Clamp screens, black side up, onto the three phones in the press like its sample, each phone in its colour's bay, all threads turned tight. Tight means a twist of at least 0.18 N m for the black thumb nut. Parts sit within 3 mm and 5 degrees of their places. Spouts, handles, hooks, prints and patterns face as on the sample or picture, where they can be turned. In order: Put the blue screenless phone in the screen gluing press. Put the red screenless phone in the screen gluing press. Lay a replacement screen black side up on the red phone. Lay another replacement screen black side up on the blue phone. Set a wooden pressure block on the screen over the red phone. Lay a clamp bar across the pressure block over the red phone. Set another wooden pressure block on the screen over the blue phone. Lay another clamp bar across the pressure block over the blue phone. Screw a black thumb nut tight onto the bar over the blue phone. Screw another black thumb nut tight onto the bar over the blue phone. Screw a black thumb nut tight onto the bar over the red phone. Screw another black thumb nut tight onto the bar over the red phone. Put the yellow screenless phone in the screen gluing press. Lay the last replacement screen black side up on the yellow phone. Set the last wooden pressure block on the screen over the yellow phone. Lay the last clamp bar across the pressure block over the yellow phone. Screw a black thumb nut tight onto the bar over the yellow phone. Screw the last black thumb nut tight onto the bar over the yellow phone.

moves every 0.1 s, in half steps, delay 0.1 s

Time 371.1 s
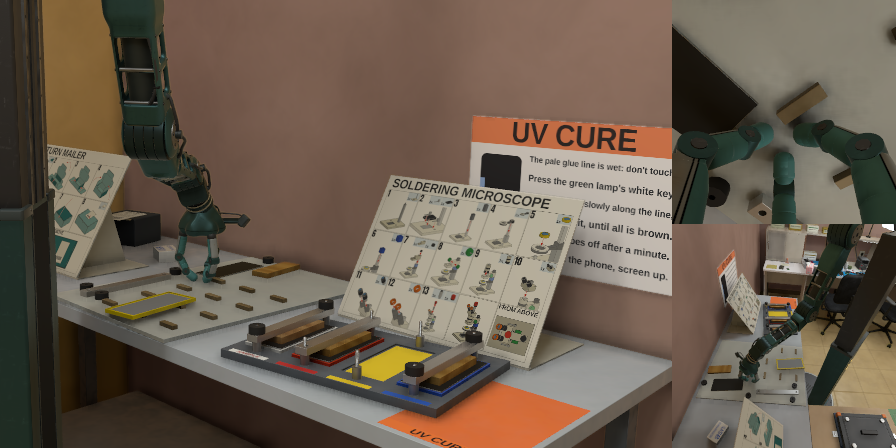C510 R430610694500600501465501406025t500479652i518510652m483510652e421528616

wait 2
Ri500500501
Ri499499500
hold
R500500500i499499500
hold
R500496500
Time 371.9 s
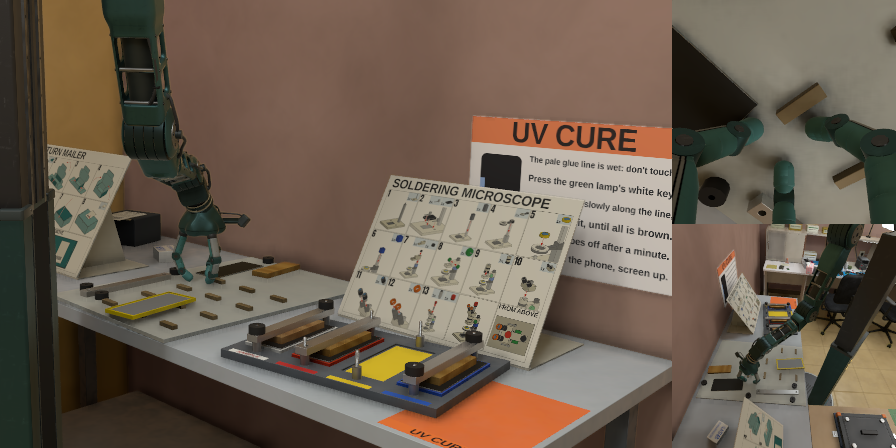C510 R430610694500600501465501406040t500472652i525514652m476514652e421528616

R500490500
R500480500
R500468500
R500460500
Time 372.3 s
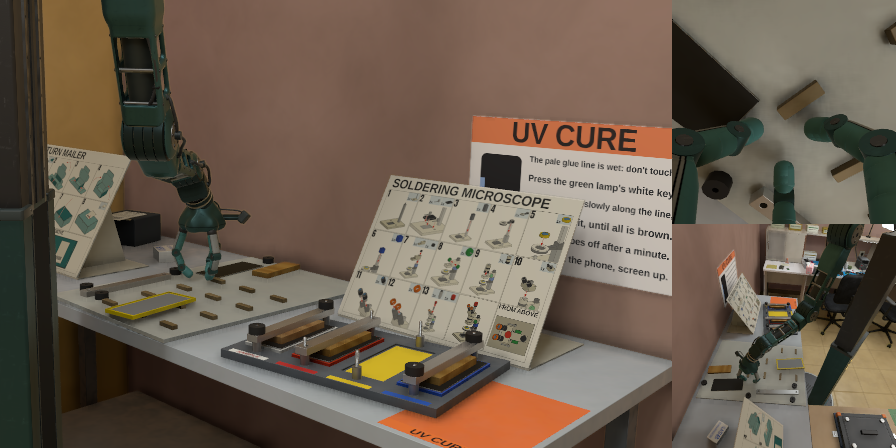C510 R430607694500600501465501406039t500472652i524514652m476514652e421528615

R500460500
R500466500
R500474500
R500484500
